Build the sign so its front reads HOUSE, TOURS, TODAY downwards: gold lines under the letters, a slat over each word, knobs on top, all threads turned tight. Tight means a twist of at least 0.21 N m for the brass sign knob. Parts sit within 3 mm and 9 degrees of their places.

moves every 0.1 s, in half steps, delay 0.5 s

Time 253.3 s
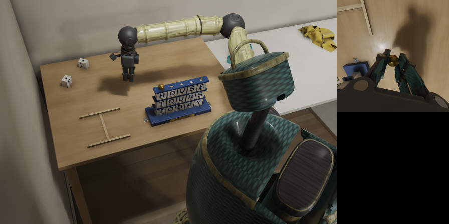C548 R475758538499600500492500600024e593699566

R602462476498424499500e592514491
R601460477498426499500
R601462477501426498500
R601462477501426498500
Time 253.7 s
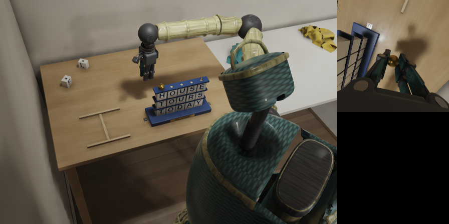C548 R500748533499600500434499575024e613700566

R601462477499426497500
R601462477499426497500
R598464478499428497500
R592464479499430497500
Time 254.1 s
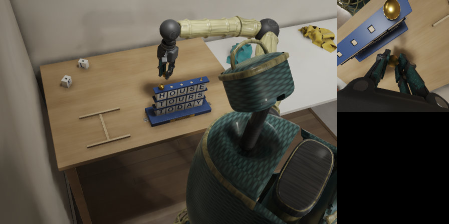C548 R520741528499600500406499535024e634703563

R579470482499440497500
R564480486499452497500
R546502490499466497500
R529524493498478499500
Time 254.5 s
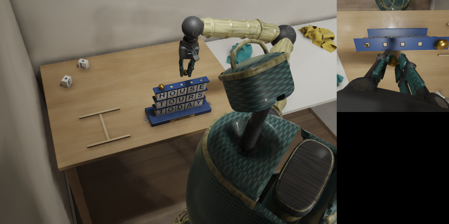C548 R542732524499600500402499480024e653707557

R512528496
R502522497500498500500
hold
R498502499
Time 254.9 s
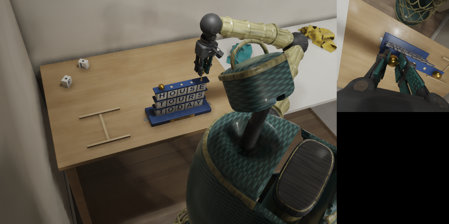C548 R556729521500600500416500446024e665712552

hold
hold
hold
hold
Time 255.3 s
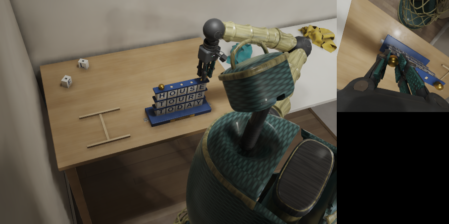C548 R558734520500600499418500442024e668714550

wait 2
R497500501
R495502504
R494504505
R495504507
R495504507
R494506505
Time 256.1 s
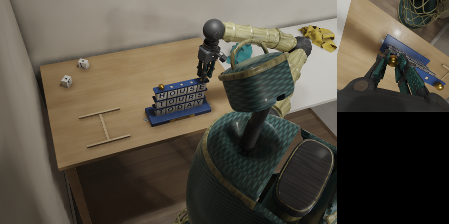C548 R558734521500600500418500442024e668714550

R495506504
R496508502
R500508500
R501508498
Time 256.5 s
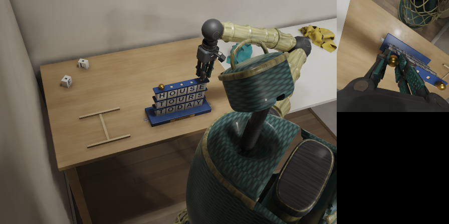C548 R557735522500600499418500442024e668715551

R498508499
R498510499
R499510497
R499508497
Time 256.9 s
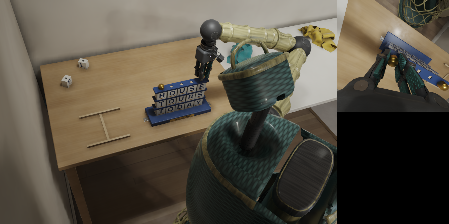C548 R556737523500600499418500442024e668715551

R500508500
hold
R500500500
hold
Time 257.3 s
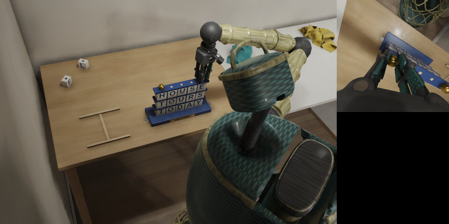C548 R556739523500600500418500442024e668715550

hold
hold
hold
hold
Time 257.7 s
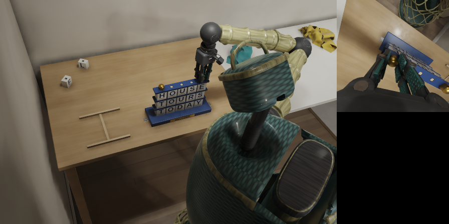C548 R556739523500600499418500442024e668715550

R501500498500542500500
R501500498500586500500
R501500498500602500500
R501500498500604500500
R500500500500604500500
R500500500498604499500
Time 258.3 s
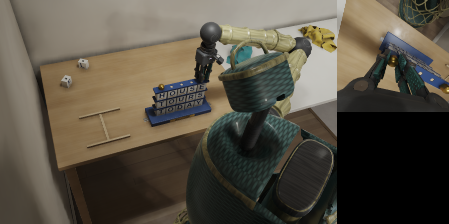C548 R556739523500600500412500453024e668715550

R500500500499604502500
R500500500500600500500
R500500500500600500500
R500500500500600500500
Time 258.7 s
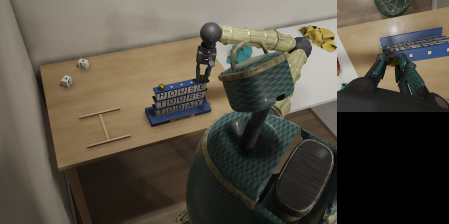C548 R556739523500600500404500528024e668715550

R500500500500596500500
R500500500500598500500
R500500500500598500500
R500500500499598502500
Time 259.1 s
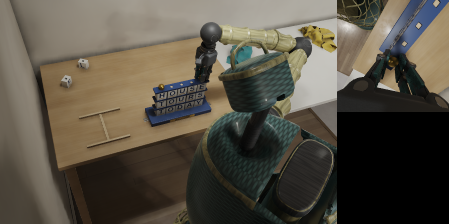C548 R556739523500600500452500588024e669715550

R500500500499598502500
R500500500498598499500
R500500500498598499500
R500500500499598502500
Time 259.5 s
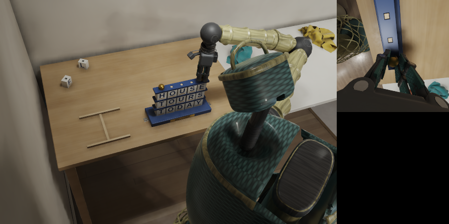C548 R556739523500600501523499597024e669715550

R500500500499598502500
R500500500500598500500
R500500500500598500500
R500500500499598502500
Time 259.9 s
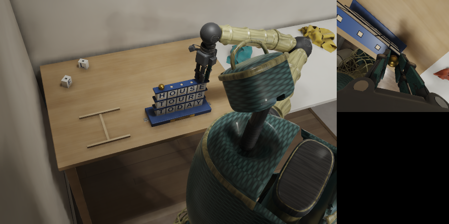C548 R556739523500600500588500547024e669714550

R500500500500600500500e499508504
R500500500500590500500
R500500500500562500500
hold
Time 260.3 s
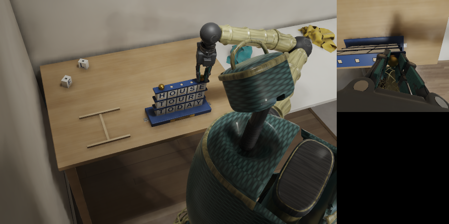C548 R556739523500600500599500483024e669714550

hold
R500500500500492500516
R500500500500456500500
R500500500500418500500
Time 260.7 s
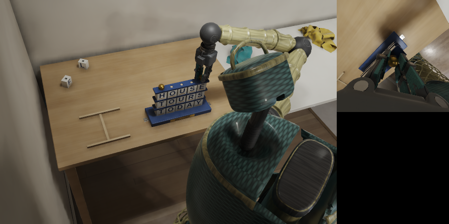C548 R556739523500600500571500430024e668715550

R499498497500402500500
R499498497500400500500
R498500499500398500500
R500500500500398500500
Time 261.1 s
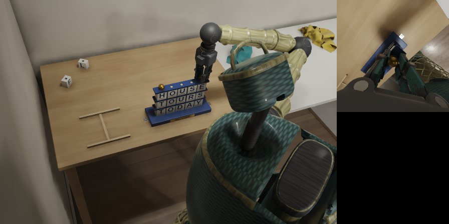C548 R556739523500600500580500440038e668715550

R500500500503400499500
R498498499502400501500
R499498497500398500500
R501498498501400498500
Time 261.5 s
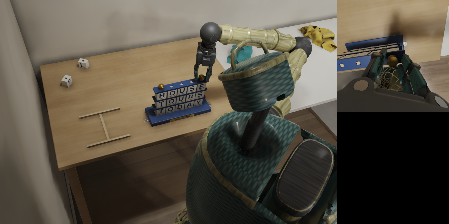C548 R556739523500600500599500512040e669715550

R498498499502400501500
R498500499500400500500
R501500498501400498500
R498498499500400500500
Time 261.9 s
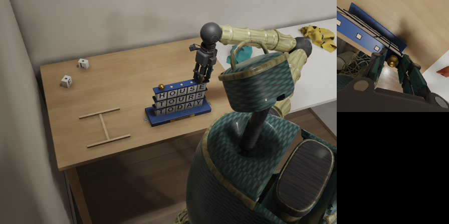C548 R556739523500600500562500578040e669715550

R498498499500400500500
R500500500502400501500
R501500498502398501500
R499498497500398500500
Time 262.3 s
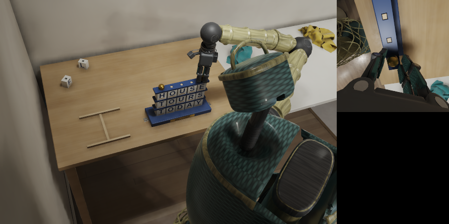C548 R556739523500600500490500600040e669715550

R498498499501400498500
R498498499502400501500
R498498499500398500500
R501500498500400500500
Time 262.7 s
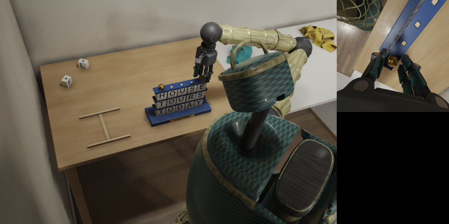C548 R556739523500600500418500557040e669715550

R498500499500400500500
R500500500502398501500e496506502
R500498500502398501500
R501500498500394500500
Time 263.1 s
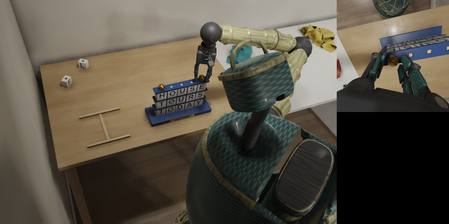C548 R556739523500600500400500492040e669714550

R499498497501396498500
R498498499501418498474
R498500499500460500500
R500500500500510500500
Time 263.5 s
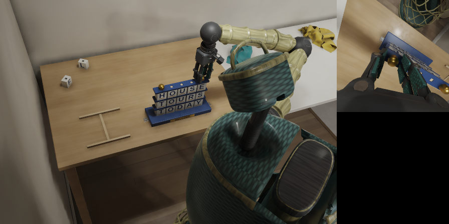C548 R556739523500600500433500426040e669715550

R500500500500560500500
R500500500500592500500
R500500500500602500500
R500500500500602500500
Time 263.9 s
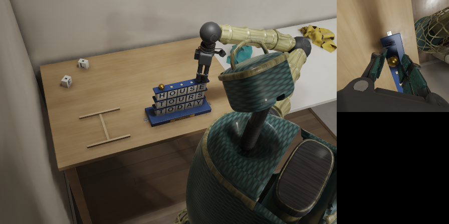C548 R556739523501600500484500401026e668715551

R500500500500602500500
R500500500500604500500
R500500500500602500500
R500500500500602500500
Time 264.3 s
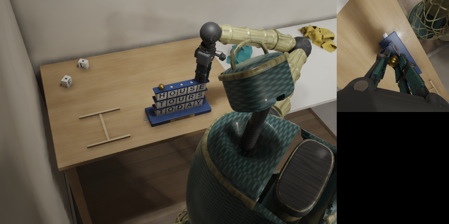C548 R556739523500600500432500427024e668715550

R500500500500602500500
R500500500499602502500
R500500500499602502500
R500500500500602500500
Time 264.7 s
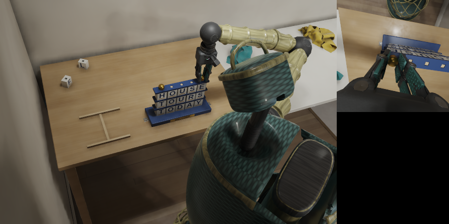C548 R556739523500600500400500505024e668715550

R500500500500602500500
R500500500500600500500
R500500500500602500500
R500500500500602500500e498504503
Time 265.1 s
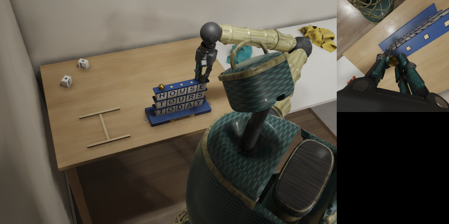C548 R556739523500600500432500573024e669715550

R500500500498602499500
R500500500498606499500
R500500500500602500500
R500500500500600500500
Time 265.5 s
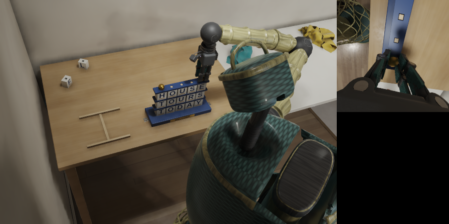C548 R556739523499600500493500600024e669714550

R500500500500600500500
R500500500500600500500
R500500500499602502500
R500500500499602502500
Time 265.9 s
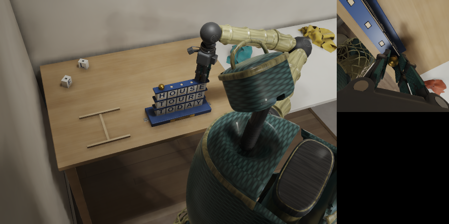C548 R556739523500600500565500576024e668715550

R500500500500602500500
R500500500500602500500
R500500500500598500500
R500500500500566500500
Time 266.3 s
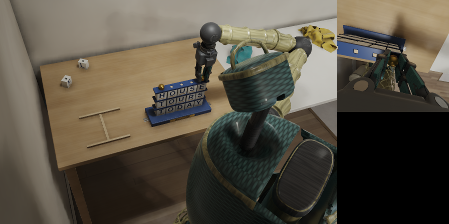C548 R556739523500600500600500509024e668714550

R500500500500526500500
hold
hold
R500500500500456500516
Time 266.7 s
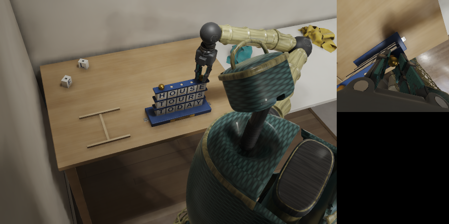C548 R556739523500600500578500437024e668714550

R500500500500412500500
R500500500500398500500
R499500497500398500500
R499498497500400500500
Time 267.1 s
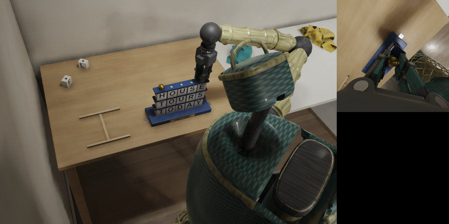C548 R556739523500600500570500429024e668714550

R498498499500400500500e499508504
R500500500502398501500
R500502500503390499500
R498498499501392498500
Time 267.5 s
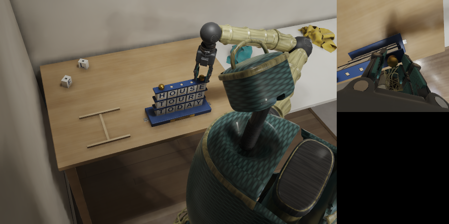C548 R556739523500600500600500492040e669714550

R498498496500398500500
R499500497500398500500
R500500500500400500500
R500500500500398500500
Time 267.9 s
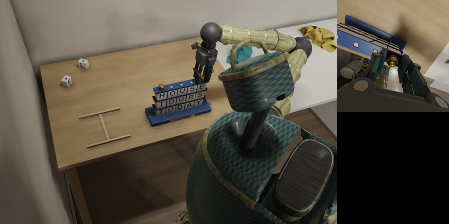C548 R556739523500600500577500564040e669715550

R498498499502398501500
R499498497502398501500
R501500498503400499500
R500500500501398498500
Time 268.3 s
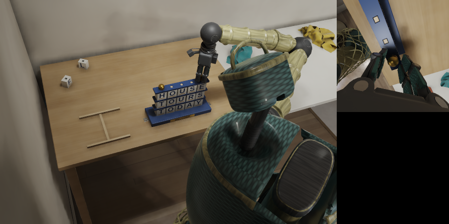C548 R556739523500600500510500599040e669715550

R498500499500398500500
R498500499500398500500
R501498498500400500500
R498498499500400500500
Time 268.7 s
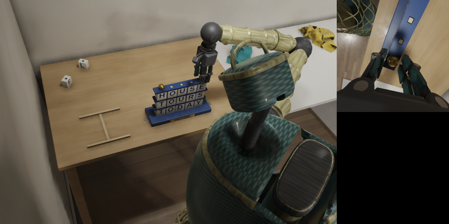C548 R556739523500600500438500578040e669715550

R498500499502400501500
R498500499502398501500
R501498498500398500500
R500498500501398498500
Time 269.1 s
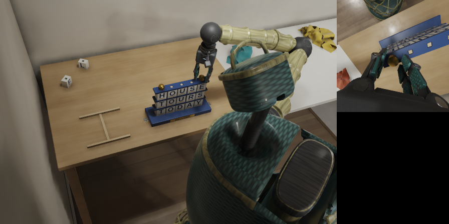C548 R556739523500600499401500512040e669715550

R498500499500398500500
R498500499500400500500
R501500498502420501474
R499500497500460500500
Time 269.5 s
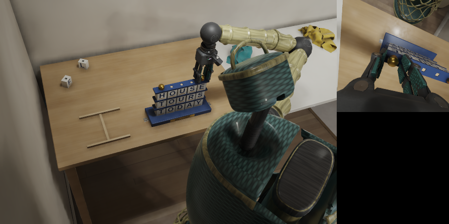C548 R556739523500600499427500431040e669715550

R498500499500510500500
R498498499500560500500e495506504
R498498499500592500500
R500498500500608500500
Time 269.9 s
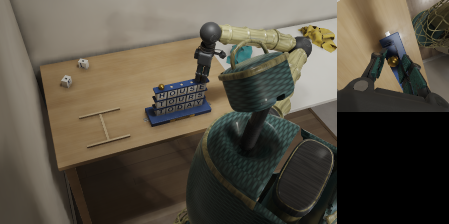C548 R556739523500600500480500402038e669715550

R500500500500604500500
R499500502500602500500
R499500502500602500500
R499500502500602500500
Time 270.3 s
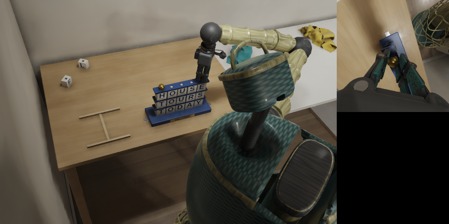C548 R556739523500600499448500415025e668715551

R500500500500602500500
R500500500500602500500
R502500501500602500500
R502500501500602500500
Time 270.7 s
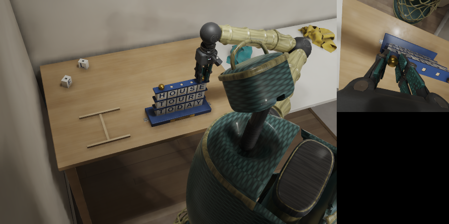C548 R556739523500600499403500476025e668715550

R502500501500604500500
R502500501500602500500
R502500501500602500500
R503500499498602499500
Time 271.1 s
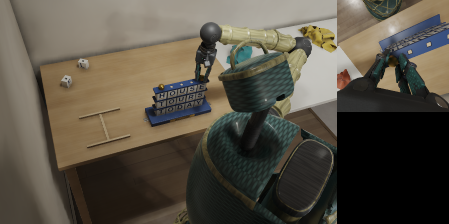C548 R556739523500600499413500550025e669715550

R501500498498602499500
R501500498499602497500
R501500498498602499500
R501500498500602500500
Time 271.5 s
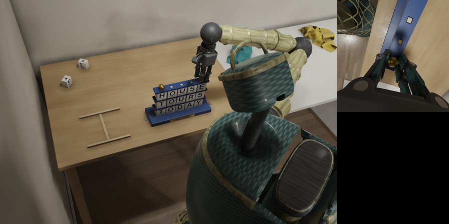C548 R556739523499600500474500597025e669715550

R501500498500602500500
R501500498498600499500
R501500498498600499500
R501500498499602502500
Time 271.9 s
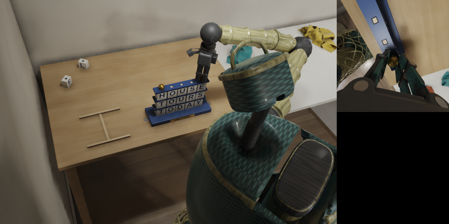C548 R556739523500600500549500587025e669715550

R501500498500602500500
R499500497500602500500e497506505
R499500497499602502500
R499500497499606502500
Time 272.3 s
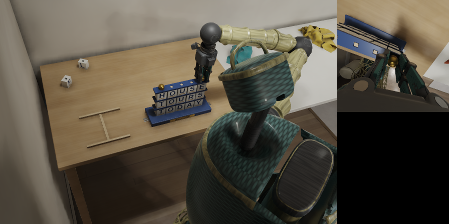C548 R556739523500600501598500519025e669714550

R499500497500572500500
R498500499500526500500
hold
hold
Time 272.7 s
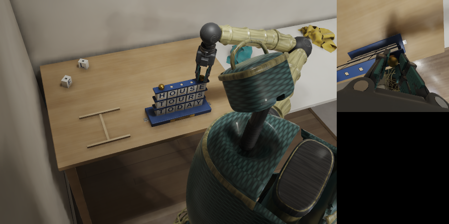C548 R556739523500600501589500455025e668715550

hold
R498500499500458500515
R498500499500414500500
R498500499500400500500
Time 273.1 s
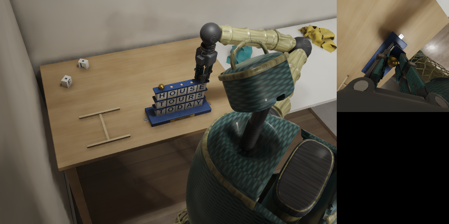C548 R556739523500600500571500429025e668715550

R501498498500400500500
R501498498500398500500
R498498499500398500500
R498500499502398501500
R498500499503398499500
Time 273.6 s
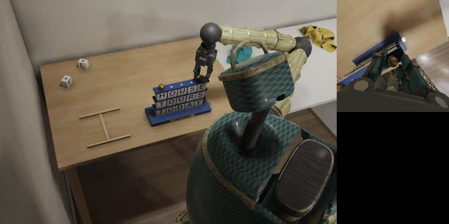C548 R556739523500600500596500472041e669715550

R501500498501400498500
R498498499500400500500
R498498499500398500500
R501500498500400500500
